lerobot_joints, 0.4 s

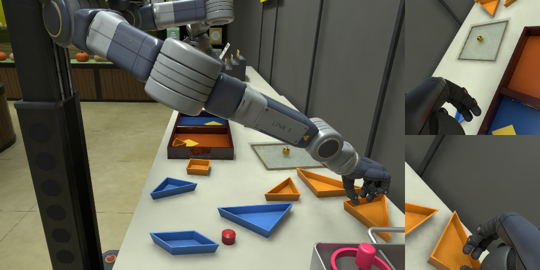R joints 37 73 -110 49 100 -12 -11, 707 -243 65, 24 8 -97, 92 30 25, 14, tips 15 32 125, 23 61 125, 6 62 125, -10 40 66, -22 39 60. L joints -2 97 103 105 -71 -100 -138, 371 397 198, -7 5 -100, -82 57 9, 25, tips 15 -27 124, 23 -66 126, 6 -67 125, -10 -40 66, -22 -39 59. Torso joints 629. Base. Camera 334 -830 445, 0 93 -36, 100 1 1
{"right_j1.pos": 36.9, "right_j2.pos": 73.3, "right_j3.pos": -110.4, "right_j4.pos": 49.4, "right_j5.pos": 99.7, "right_j6.pos": -12.1, "right_j7.pos": -11.2, "right_grip.pos": 15, "right_thumb_x.pos": 15.0, "right_thumb_y.pos": 32.0, "right_thumb_z.pos": 124.7, "right_index_x.pos": 23.3, "right_index_y.pos": 60.8, "right_index_z.pos": 125.3, "right_middle_x.pos": 6.2, "right_middle_y.pos": 61.7, "right_middle_z.pos": 125.5, "right_ring_x.pos": -9.6, "right_ring_y.pos": 39.9, "right_ring_z.pos": 66.1, "right_little_x.pos": -21.6, "right_little_y.pos": 39.4, "right_little_z.pos": 59.9, "left_j1.pos": -1.6, "left_j2.pos": 96.6, "left_j3.pos": 102.7, "left_j4.pos": 104.6, "left_j5.pos": -71.4, "left_j6.pos": -99.7, "left_j7.pos": -137.7, "left_grip.pos": 26, "left_thumb_x.pos": 15.0, "left_thumb_y.pos": -27.0, "left_thumb_z.pos": 124.5, "left_index_x.pos": 23.3, "left_index_y.pos": -66.4, "left_index_z.pos": 125.9, "left_middle_x.pos": 6.0, "left_middle_y.pos": -66.8, "left_middle_z.pos": 125.2, "left_ring_x.pos": -9.9, "left_ring_y.pos": -40.1, "left_ring_z.pos": 66.4, "left_little_x.pos": -21.5, "left_little_y.pos": -39.3, "left_little_z.pos": 59.2, "t1.pos": 629.0, "forward.pos": 0.0, "left.pos": 0.0, "turn_left.pos": 0.0}

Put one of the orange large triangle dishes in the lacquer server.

{"right_j1.pos": 36.1, "right_j2.pos": 70.1, "right_j3.pos": -107.4, "right_j4.pos": 46.6, "right_j5.pos": 100.5, "right_j6.pos": -12.6, "right_j7.pos": -16.0, "right_grip.pos": 14, "right_thumb_x.pos": 15.1, "right_thumb_y.pos": 32.1, "right_thumb_z.pos": 124.8, "right_index_x.pos": 23.3, "right_index_y.pos": 60.7, "right_index_z.pos": 125.3, "right_middle_x.pos": 6.2, "right_middle_y.pos": 61.6, "right_middle_z.pos": 125.5, "right_ring_x.pos": -9.7, "right_ring_y.pos": 39.9, "right_ring_z.pos": 65.9, "right_little_x.pos": -21.5, "right_little_y.pos": 39.4, "right_little_z.pos": 60.0, "left_j1.pos": -1.6, "left_j2.pos": 96.6, "left_j3.pos": 102.7, "left_j4.pos": 104.5, "left_j5.pos": -71.4, "left_j6.pos": -99.7, "left_j7.pos": -137.7, "left_grip.pos": 26, "left_thumb_x.pos": 15.2, "left_thumb_y.pos": -27.0, "left_thumb_z.pos": 124.5, "left_index_x.pos": 23.3, "left_index_y.pos": -66.5, "left_index_z.pos": 125.9, "left_middle_x.pos": 6.0, "left_middle_y.pos": -67.0, "left_middle_z.pos": 125.3, "left_ring_x.pos": -10.2, "left_ring_y.pos": -40.2, "left_ring_z.pos": 66.0, "left_little_x.pos": -21.2, "left_little_y.pos": -39.3, "left_little_z.pos": 59.5, "t1.pos": 629.0, "forward.pos": 0.0, "left.pos": 0.2, "turn_left.pos": 0.0}
